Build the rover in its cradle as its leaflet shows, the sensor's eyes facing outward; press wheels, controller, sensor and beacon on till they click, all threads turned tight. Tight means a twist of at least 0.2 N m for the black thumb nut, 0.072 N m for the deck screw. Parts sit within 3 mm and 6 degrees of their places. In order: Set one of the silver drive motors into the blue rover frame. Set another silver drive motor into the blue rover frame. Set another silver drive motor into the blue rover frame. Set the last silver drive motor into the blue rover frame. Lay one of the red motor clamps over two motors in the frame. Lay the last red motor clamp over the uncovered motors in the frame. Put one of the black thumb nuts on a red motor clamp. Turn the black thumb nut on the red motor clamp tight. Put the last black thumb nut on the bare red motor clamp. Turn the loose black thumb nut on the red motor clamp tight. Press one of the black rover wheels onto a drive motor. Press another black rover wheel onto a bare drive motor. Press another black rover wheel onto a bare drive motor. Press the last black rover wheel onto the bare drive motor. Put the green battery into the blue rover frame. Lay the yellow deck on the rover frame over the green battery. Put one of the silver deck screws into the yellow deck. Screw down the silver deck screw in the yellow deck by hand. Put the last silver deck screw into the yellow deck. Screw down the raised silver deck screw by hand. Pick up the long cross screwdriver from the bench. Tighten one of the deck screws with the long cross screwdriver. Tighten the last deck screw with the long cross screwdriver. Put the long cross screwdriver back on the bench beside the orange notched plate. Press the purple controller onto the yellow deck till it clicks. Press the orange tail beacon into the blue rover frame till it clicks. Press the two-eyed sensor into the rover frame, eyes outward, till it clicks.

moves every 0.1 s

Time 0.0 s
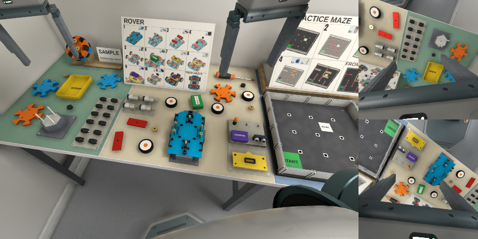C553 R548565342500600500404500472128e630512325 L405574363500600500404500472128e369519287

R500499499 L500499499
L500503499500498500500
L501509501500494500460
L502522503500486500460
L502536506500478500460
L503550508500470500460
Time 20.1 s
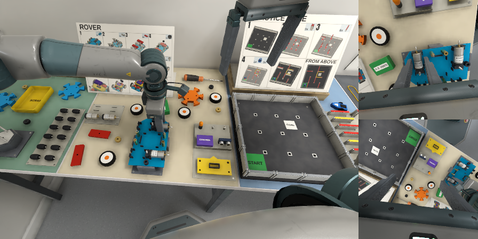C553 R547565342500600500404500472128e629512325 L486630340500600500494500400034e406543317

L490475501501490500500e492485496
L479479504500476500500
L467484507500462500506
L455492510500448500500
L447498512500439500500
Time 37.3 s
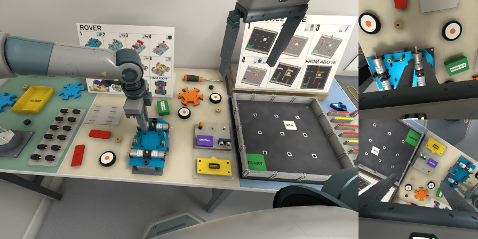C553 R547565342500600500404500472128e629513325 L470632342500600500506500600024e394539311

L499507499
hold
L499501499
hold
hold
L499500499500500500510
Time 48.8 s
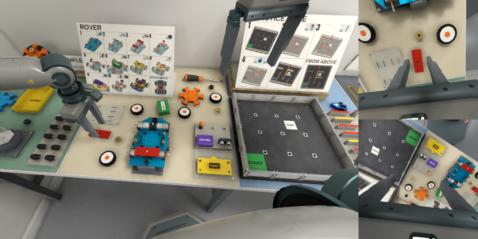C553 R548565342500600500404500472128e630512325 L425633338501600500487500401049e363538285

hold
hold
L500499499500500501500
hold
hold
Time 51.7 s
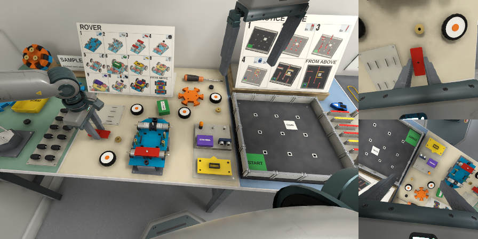C553 R548565342500600500404500472128e630512325 L422643339500600500487500401031e363544286

L506474500
L514470500
L529467500500499500500
L543468500
L554471500500498500500
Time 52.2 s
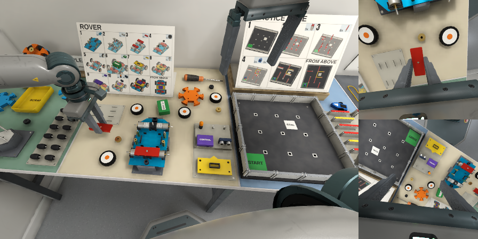C553 R548565342500600500404500472128e630512325 L430631339500600500488500401031e367536289

L562473501e538484534
L565477501500498500500e545485537
L568480501500498500500e548488537
L568486501500498500500e551492536
L568492501500498500500e552496534
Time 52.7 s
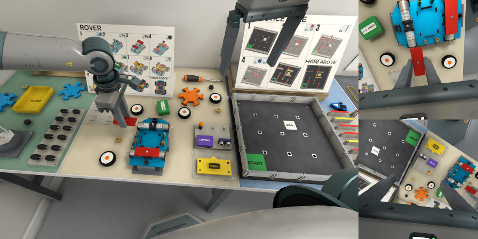C553 R548565342500600500404500472128e629512325 L456623340499600500490500400031e384531303

L563497501500498499500e550500530
L555501500500498499500
L540503499
L526503499
L513502499
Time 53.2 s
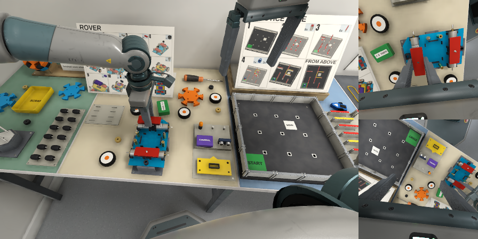C553 R547565342500600500404500472128e629512325 L476623341499600499493499400031e400531313

hold
hold
hold
hold
L499500499501499500500
L499502500
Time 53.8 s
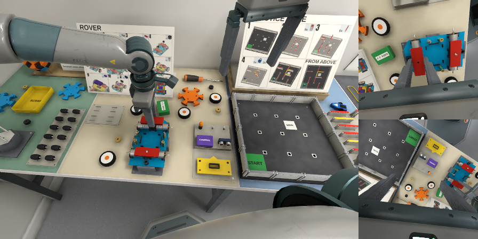C553 R547565342500600500404500472128e629512325 L478624341500600500493500400031e401532314

L498505500
L499508500
L499510499
L499512499
L499512499
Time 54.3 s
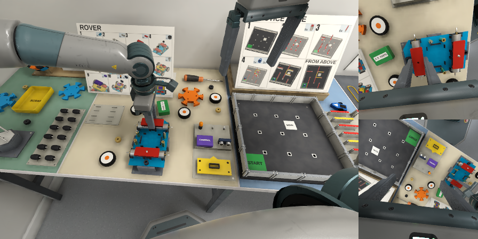C553 R547565342500600500404500472128e629512325 L478628341500600500494500400031e401534314

L499510499
L499507499
hold
hold
hold
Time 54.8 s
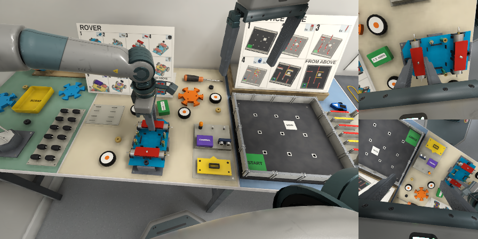C553 R547565342500600500404500472128e629512325 L478630341500600500493500400031e402536315

L500500499501500500510
hold
hold
L499499499500500500500
R499500499
R499504503500503500500 L499497499
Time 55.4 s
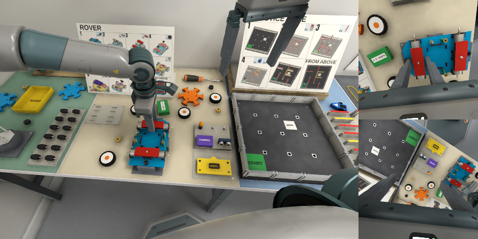C553 R547565342500600500404500472128e629512325 L478630341500600501493501400041e402536314

R498511510500507500500 L499493499
R498523523500515500500 L500487499
R497535534500521500460 L499481499
R497545545500527500460e491517515 L495476500
R496552551501531500460e488518517 L488472501
